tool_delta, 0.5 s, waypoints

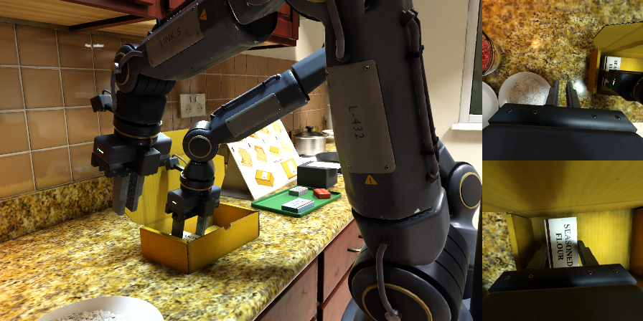R -119 312 749, -19 97 15, 62 0 78, 57. L -193 179 584, -27 94 22, 63 0 78, 13. Base. Camera 341, 0 19 98, 100 2 0

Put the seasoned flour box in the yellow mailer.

R498500508500500500515 L500500500 B500500500
